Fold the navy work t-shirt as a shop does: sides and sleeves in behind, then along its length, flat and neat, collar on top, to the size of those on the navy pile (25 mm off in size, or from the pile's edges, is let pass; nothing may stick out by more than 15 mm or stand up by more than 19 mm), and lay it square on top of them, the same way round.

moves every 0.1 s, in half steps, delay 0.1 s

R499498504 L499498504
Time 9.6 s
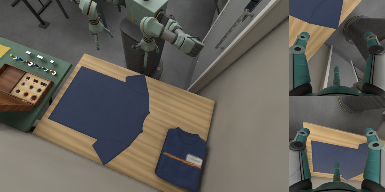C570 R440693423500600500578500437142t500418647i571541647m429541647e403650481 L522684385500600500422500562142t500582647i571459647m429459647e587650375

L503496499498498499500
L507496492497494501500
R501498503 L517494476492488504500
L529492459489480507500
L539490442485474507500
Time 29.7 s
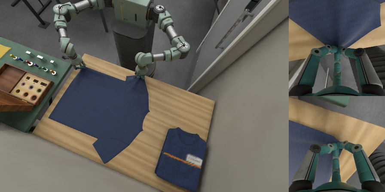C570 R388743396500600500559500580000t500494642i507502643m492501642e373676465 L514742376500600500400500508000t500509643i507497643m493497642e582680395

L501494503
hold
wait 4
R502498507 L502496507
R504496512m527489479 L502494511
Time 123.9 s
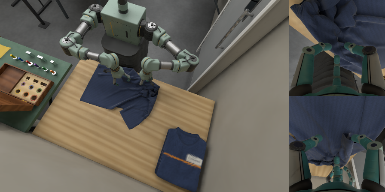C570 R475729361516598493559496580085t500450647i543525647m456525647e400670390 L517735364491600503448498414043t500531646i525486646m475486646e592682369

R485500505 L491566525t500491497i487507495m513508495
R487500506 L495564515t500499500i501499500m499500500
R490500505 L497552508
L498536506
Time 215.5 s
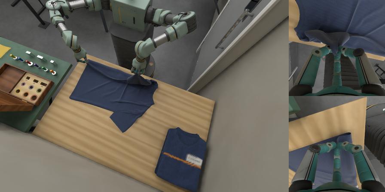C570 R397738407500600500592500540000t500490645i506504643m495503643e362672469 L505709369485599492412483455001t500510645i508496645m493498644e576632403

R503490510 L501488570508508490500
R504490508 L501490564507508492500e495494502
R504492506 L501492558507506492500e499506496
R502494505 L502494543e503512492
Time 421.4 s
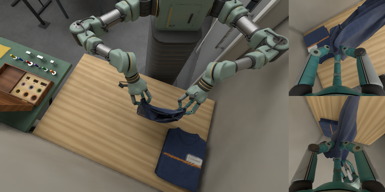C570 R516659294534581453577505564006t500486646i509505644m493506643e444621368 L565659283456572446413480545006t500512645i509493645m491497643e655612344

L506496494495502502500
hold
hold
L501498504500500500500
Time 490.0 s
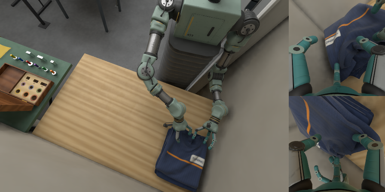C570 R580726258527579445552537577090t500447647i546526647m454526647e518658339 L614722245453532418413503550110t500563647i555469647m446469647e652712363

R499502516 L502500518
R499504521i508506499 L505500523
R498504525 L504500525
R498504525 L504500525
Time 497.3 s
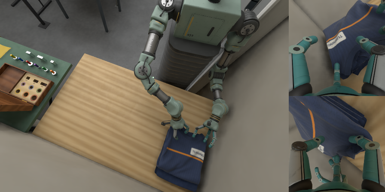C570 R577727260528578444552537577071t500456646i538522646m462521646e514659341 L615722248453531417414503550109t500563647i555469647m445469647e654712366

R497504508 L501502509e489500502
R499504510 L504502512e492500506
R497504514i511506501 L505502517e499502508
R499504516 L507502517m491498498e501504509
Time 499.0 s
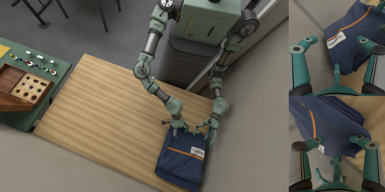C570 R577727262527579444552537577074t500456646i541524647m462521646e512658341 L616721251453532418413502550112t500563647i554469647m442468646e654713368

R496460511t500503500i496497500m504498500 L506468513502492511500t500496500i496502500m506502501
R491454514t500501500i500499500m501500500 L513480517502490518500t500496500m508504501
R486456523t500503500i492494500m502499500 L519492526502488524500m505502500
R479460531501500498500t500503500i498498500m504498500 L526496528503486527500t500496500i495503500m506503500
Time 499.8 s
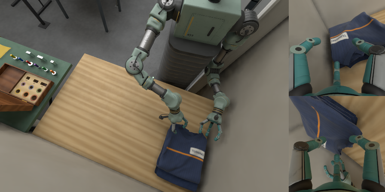C570 R571715271528578445552536577062t500462646i537521647m467519646e500650344 L622717258458524413410478537088t500550647i546473647m455474647e649716379

R468466544501498496500i495497500 L522518529507486528500t500495500i491505500m504502500
R471464541501498496500t500502499i497498499m503498499 L520526528507486528500t500494500i494503500m506503500
R472462539501498496500t500506499i492496498m508495498 L518534527507486528500i491505500m504503500
R474462538501498496500t500501500i498499499m501499500 L516540527507486528500t500495500i496503500m506504500e475502529
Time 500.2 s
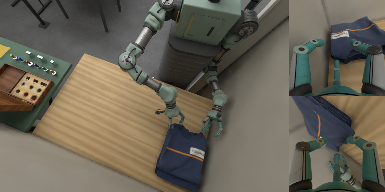C570 R566709277530578445552534578054t500466646i532518646m471517646e492647349 L626721262461522410412462529073t500544647i538477647m461477647e646717385

R476462534501498496500t500498501i499500501m498501501 L514548526507488522500t500495500i496503500m504503500e482502528
R479466531 L511554523505492517500t500495500i495503500m505502500e494500523
R483472524501498498500i501501501 L508550520t500495500m505502500
R490480518 L505538515502498505500t500498500i498501500m502501500
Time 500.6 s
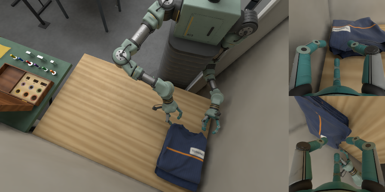C570 R562704282532578446552533579055t500464647i531518647m469518647e486644353 L628730266464521409415452523061t500538647i533481647m466480647e645717390

R494488511501500498500 L504522508501498503500t500494498i494504498m506504498
L502510505t500499500i499501500m502501500
Lm501501500
hold
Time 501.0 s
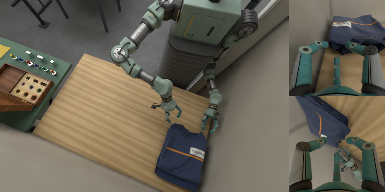C570 R561703283533578446552532579056t500464647i531518647m469518647e485643354 L628733267464521409416451522055t500536647i531483647m469482646e646717391

Li501499500
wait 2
R505498504500498500500
R511500506500494500500
R519502511498486499500
R528506516498480499500
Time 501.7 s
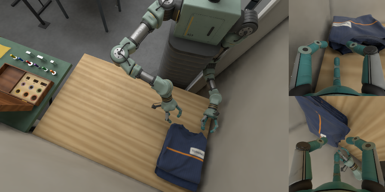C570 R562703284534578447550533580056t500464647i531518647m469518647e485643353 L628733267464521409416451522056t500536647i531482647m469482646e646717391

R538508519497474497500
R546510525495468496500
R554510527494464494500
R561508532490458492500
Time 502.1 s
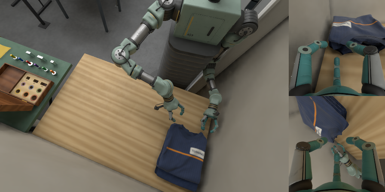C570 R571705288546575453534534588056t500464647i531518647m469518647e486645353 L628733267464521409416451522056t500536647i531482647m469482646e646717391

R568506536487454489500e510532501
R573504538482452485500
R579500542477450481500
R581492541471452479500e515536501
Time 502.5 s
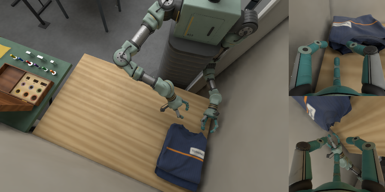C570 R584706294564566461512542590056t500464647i531518647m469518647e487651353 L628733267464521409416451522056t500536647i531482647m469482646e645717391

R581486541467452478500e516538501
R582480539462456474500e518542504
R577472533455460472500e517542506
R573468528449468470500e519544507
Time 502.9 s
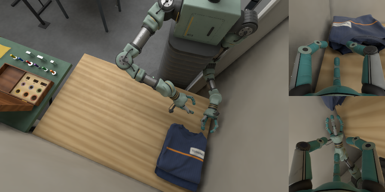C570 R596703300580550467498558582056t500464647i531518647m469518647e490657354 L628733267464521409416451522056t500536647i531482647m469482646e645717391

R565464520445476468500e521544507
R557462513441484469500e520546509
R545460505438494472500e522544510
R535462497436506476500e521546512
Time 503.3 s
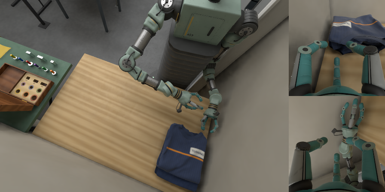C570 R606696301590524464502581558056t500464647i531518647m469518647e493665356 L628733267464521409416451522056t500536647i531482647m469482646e645717391

R524464491435516480500e523548512
R512468483438526485500e524548515
R498478474439534493500e526550517
R488488468442542501500e525550519
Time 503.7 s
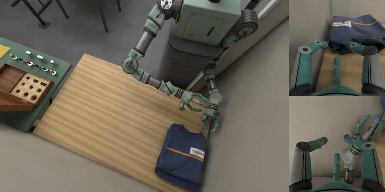C570 R608690297585498447515597520056t500464647i531518647m469518647e497673358 L628733267464521409416451522056t500536647i531482647m469482646e645717391

R478500467446550509500e527550520
R468514465452554517500
R459526467457558525500
R451536470465558534500
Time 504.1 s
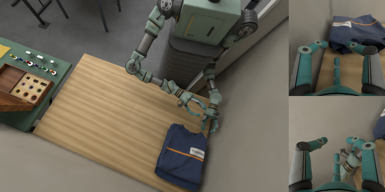C570 R603692291569488428509599492056t500464647i531518647m469518647e501681362 L628733267464521409416451522056t500536647i531482647m469482646e645717391

R449546476473560541500
R445554483479558548500
R446560490485554554500
R446564496491550556500
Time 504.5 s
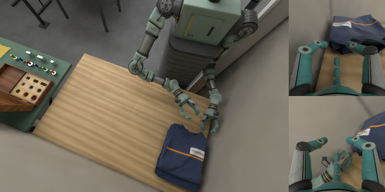C570 R593701287545492411478596480056t500464647i531518647m469518647e505688366 L628733267464521409416451522056t500536647i531482647m469482646e645717391

R448564503497546558500
R450566510503542558500
R455564514507536558500
R460560518509530554500
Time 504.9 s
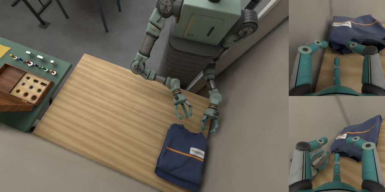C570 R584713287522503403444582490056t500464647i531518647m469518647e508693370 L628733267464521409416451522056t500536647i531482647m469482646e645717391

R463556521511526553500
R467548522511522546500
R471542522513518543500
R476534519511514536500
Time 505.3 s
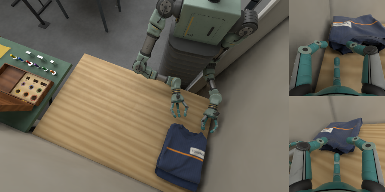C570 R578722290506513401423563504056t500464647i531518647m469518647e511696373 L628733267464521409416451522056t500536647i531482647m469482646e645717391

R481528517511510529500
R487522514507508522500
R492514512505504515500
R495506507503502510500
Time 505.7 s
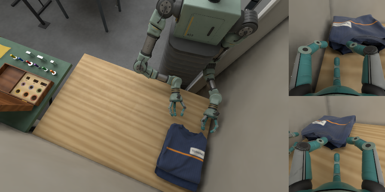C570 R575727293499519402415551511056t500464647i531518647m469518647e512698374 L628733267464521409416451522056t500536647i531482647m469482646e645717391

hold
hold
hold
R501502498i501500500 L498498499t500501500i501500500m499499500
R503508492t500497500i503501500m497502500 L498500495t500503500i503498500m497498500
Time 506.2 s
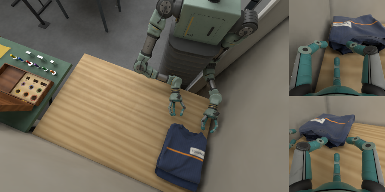C570 R575727293498520402414549511056t500464647i531518647m469518647e512698374 L628733267464521409416451522056t500536647i531482647m469482646e645717391

R504518482 L495504485
R506526470t500497500i503502500m497502500 L493508478t500503500i503498500m497498500
R508528458t500496500i503502500m497502500 L491508471t500504500i503498500m497498500
R507526449498502499500i503502500m497502500 L488506466i503498500m497498500
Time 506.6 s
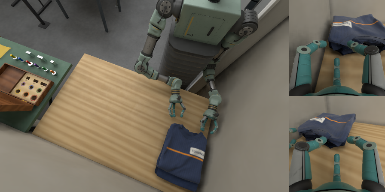C570 R576731288498520402414549511063t500460647i534520647m466520647e515698372 L627734264464521409416451522064t500540647i535480647m466480646e645717388

R505518443 L487502464
R501512441 L486498461
R499504442 L487496466
R497500448t500499500i501501500m499500500 L488496468t500501500i501500500
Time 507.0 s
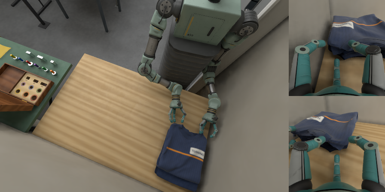C570 R576734280497519402414549512068t500458647i536521647m464521647e521696367 L625735258464521409416451522068t500542647i536479647m464479646e645716381

R495498460 L489498477m499500500
R497498471 L491496482
hold
hold
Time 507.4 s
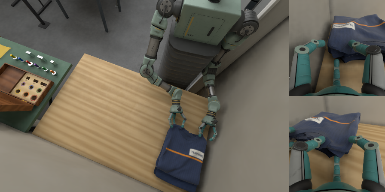C570 R576735273498519402414549512069t500457647i537521647m463521646e523694363 L624735254464521409416451522070t500543647i537479647m463477646e644715378

Rm499500500 Lm500502500
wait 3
R496496499 L498494499
R495494496 L499492496m501502501
R494492494m499500501 L500492494
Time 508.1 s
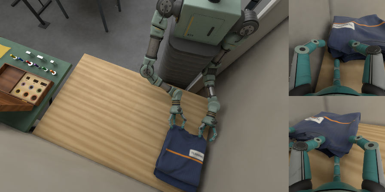C570 R576735272498519402414549512069t500457647i537521647m463521646e522694363 L624735253464521409416451522070t500543647i537479647m462478646e644715377

R494492494 L501492492
hold
Lm503502499
hold
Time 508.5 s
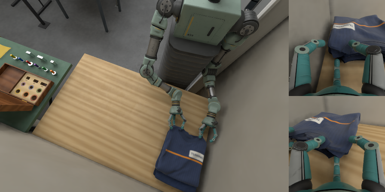C570 R575734271498519402414549512070t500457647i537521647m462522647e522693363 L624735252464521409416451522071t500543647i537479647m461478647e644715376

Lm503502499
Rm501500499
hold
R499496502t500501500m502499499 L499494502t500499500i499500500m502502500
R501492503 L499492502
R501486503t500502500i498499500m502499500 L499486502t500498500i498501500m503502500
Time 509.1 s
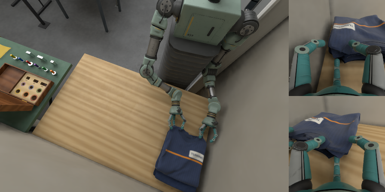C570 R575733271498519402414549512069t500458647i537521647m463521646e522693363 L624734252464521409416451522067t500542647i537479647m465480647e644715376

R499480502t500506499i492495498m507496499 L499478502t500494499i493504499m507503499
R499474502t500510498i486492497m513493498 L499472502t500490498i488507497m511506497
R497472501t500512497i484491496m515492496 L497468501t500499500i499501500m501500500
R497472501t500501501i500500501m500500501 L497470501t500497500i497502500m504502500e483496494
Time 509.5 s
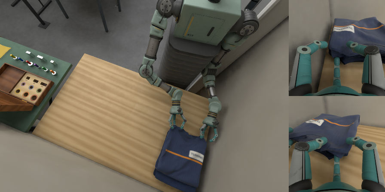C570 R575730271498519402414549512046t500467645i526515644m474515645e521692362 L624731252464521409416451522050t500535646i528483645m472484645e643715376

R498478499t500500501i501500501m500500501 L496476501t500500501i502499502m497498502e486496493
Rt500496502i507504503m494503503 L497484501t500496500i495503500m504502500e489496494
Ri504502501 Lt500500501i500500501m498499501e496498494
R499496502
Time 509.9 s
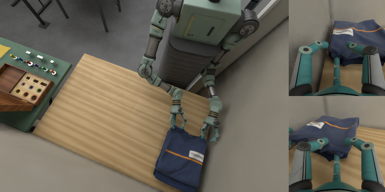C570 R575728270498519402414549512051t500466646i529517646m471517647e520691362 L623728252464521409416451522050t500534646i528484646m472484646e641715376

Lt500501500
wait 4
R501502504 L501504503
R501510504 L502512505
R502524507 L502524505
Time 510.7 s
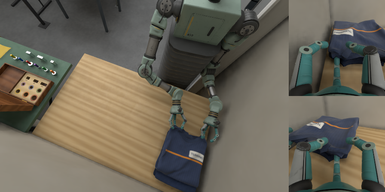C570 R575729271498519402414549512053t500465647i530517646m470517647e520692362 L624729252464521409416451522053t500535646i530483647m470483647e641715376

R502532507 L502532505
R502532505 L501532504
R501522503t500503500i497498500m503499500 L501526503t500497500i498501500m503502500
Rt500503499i496498499m505498499 L501512503i495503499m505503499
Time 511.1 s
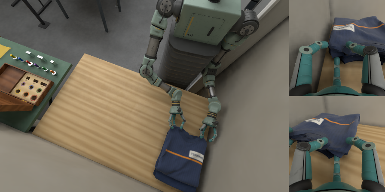C570 R575734271498519402414549512053t500465647i530517646m470517647e522693363 L624734252464521409416451522053t500534646i529483647m470483647e644715376

R499500504t500507498i491495497m510494497 L501502503i497502500m503502500
R499494504t500511496i486492495m515491494 L499492504t500495500i496502500m504502500
R498492506t500511497 L499490504t500497499i497502499m503502499
Rt500508498i491495497m509495497 Lt500493498i492505497m509505497
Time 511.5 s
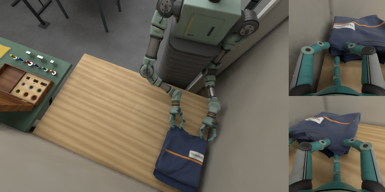C570 R575734271498519402414549512026t500476643i518510643m484509642e522694363 L624734252464521409416451522043t500529646i525486647m475485647e644715376

Rt500506500i494497499m505497499 Lt500499500i498501499m502501499
Ri497498500 Lt500496499i494503498m506503498
Rt500501502i500500502m500500502 Lt500493498i491505497m509505497
Ri502501502m498501502
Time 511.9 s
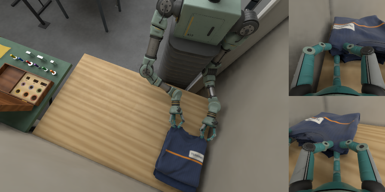C570 R575734271498519402414549512016t500481644i514508642m487507642e522693363 L624734252464521409416451522029t500525645i519489644m481489644e644715376

Rt500498502i503502503m497502503 Lt500495499i495503499m505503499
Lt500499501i500500501m500500501
Lt500501502i503499502m497498502
Rm499501501
Ri501501501 Li502499502m498499502
Rm499501501
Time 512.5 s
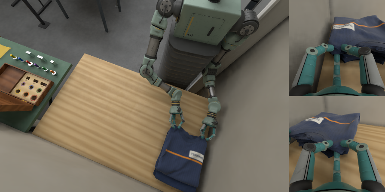C570 R575734271498519402414549512023t500479646i517510646m484509646e522693363 L624734252464521409416451522024t500521646i517491645m483490645e644715376

Li501499501m499499501
Rt500499501
hold
R501500503t500503499i496497498m504498498 L499500502t500497499i496502498m504503498
R501502503t500508497i491495496m509495496 L500504500t500493498i491505496m509505496
R501506503t500511496i488493494m512493494 L498508499t500491497i489506495m511507495
R499508502 L498508499i491505496m509505496
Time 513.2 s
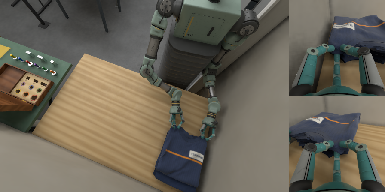C570 R575735271498519402414549512010t500486644i512506643m489506643e522694363 L624735252464521409416451522007t500515644i509495642m491495642e644715376

R499508502t500506498i492496496m508496496 L498508499t500494498i494504497m506504497
R499506502i492497497m508496496 Li495503498m505503498
Rt500505498 L499502502
Ri492497497m509495496 Lt500495498
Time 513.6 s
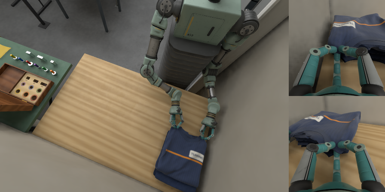C570 R575736271498519402414549512008t500487644i510505643m489506644e523694363 L624737252464521409416451522005t500513644i508496642m491496642e645715376

Li495502498m506503498
Rt500505498i492497496
R499498502i492497496 Lt500495498i494503497
Rt500506498m510495495 Lt500494498m507503497
hold
R499498502
Rt500506497i491497496 Li493503497
Rm511495495 Lt500494497m508504496
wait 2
L501498503
R501498504t500506497m511494494 L502498505t500493497
R503496510 L503498510
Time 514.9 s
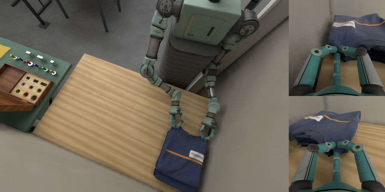C570 R575736271498519402414549512007t500488644i510503643m489505645e523694363 L624737252464521409416451522004t500513644i507497643m491496643e645715376

R505496515 L504496514
R506496519e496500501 L506496519i493503496
R507498523e497500503 L507496522
R507496523 L507496522
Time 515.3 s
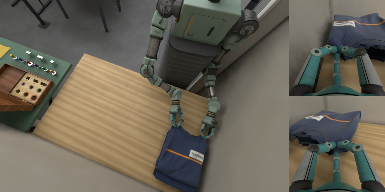C570 R576736274498519402414549512007t500488644i510503643m489505645e523695364 L625737255464521409416451522003t500512644i507497643m491496644e646716378

R507496522 L507494522
R507496517 L506496519e498502512
R504496514i491498496 Le495502507
L502496507
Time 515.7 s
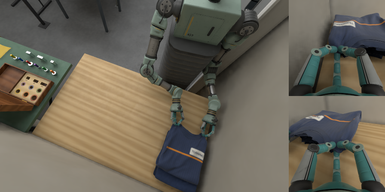C570 R577736277498519402414549512006t500488644i510503644m489505645e523695365 L626736257464521409416451522003t500512644i507497643m491496644e646716381

R501498504
hold
hold
hold
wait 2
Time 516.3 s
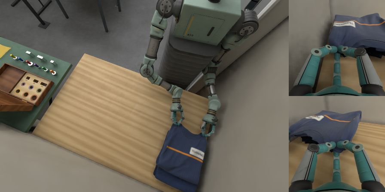C570 R577736277498519402414549512006t500488644i510503644m489505645e523696365 L626736257464521409416451522003t500512644i507497643m491496644e646716381

R501492504 L499490502
R501486504t500503499i495500498m507497497 L499484502t500497499i497501499m505502498
R499482502t500491502i507507502m494504501 L498480499t500509501i509494502m492495501
R500480500t500483502i515512503m486509502 L498480499t500518503i518489504m484490503
R499486497t500482502i517512503m484510502 L497486497t500519502i519488503m482489503
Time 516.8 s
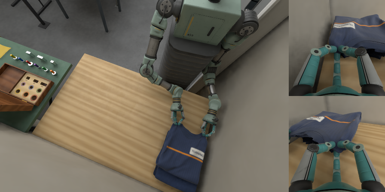C570 R577734277498519402414549512026t500477646i518510646m482510646e522695365 L626734257464521409416451522025t500523646i517491646m483490645e645716381

R499492497i512508501 L498492495t500512501i513492502m487492502
R498496493t500496500m495504500 L495496490t500504500m494496501
R497498490i501501500m499501500 L492498487
R496498488 L491498484
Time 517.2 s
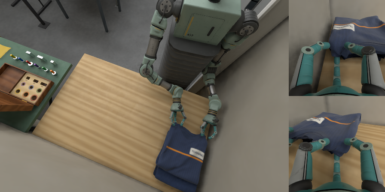C570 R577733276498519402414549512044t500470646i526515646m474515647e522695365 L625733255464521409416451522044t500531647i526485647m474485647e644716380

R495500490 L491500484
R496500492 L492498487
L495498490
hold
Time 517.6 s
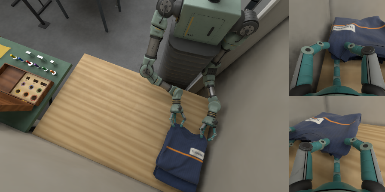C570 R577734274498519402414549512044t500470646i526515647m474515647e522694364 L624734253464521409416451522045t500530647i526485647m474485647e644715377

hold
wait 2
R497496497
R496496494 L497496501
R494496492
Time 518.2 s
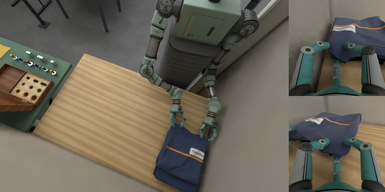C570 R576734273498519402414549512044t500470646i526515647m474515647e522694363 L624734252464521409416451522045t500530647i526485647m474485647e644715376

R496498492t500504500i496498500m504497500 L498498499t500496500i496502500m504502500
R498502493i495497500m505497500 L500500500t500495500m505503500
R499504496t500508500i492495500m508495500 L500504500t500491500i492504500m508505500
R498508499t500511500i489494500m511494500 L499508502t500488500i490506500m511506500
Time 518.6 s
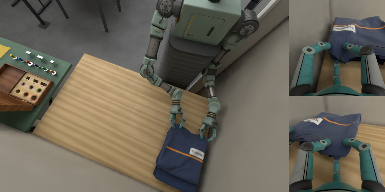C570 R576734272498519402414550512034t500474646i522513647m478513647e523693363 L624734252464521409416451522035t500525647i522487647m478487647e644715376

R497508501t500504501i495497500m505497500 L499510502t500495500i496503500m505503500
R499508502t500505500i495497499m505497499 L499508502t500495500i495503500m506503500
R499506502t500505500i495497499m506497499 Lt500495500i495503500m506504499
L497502501
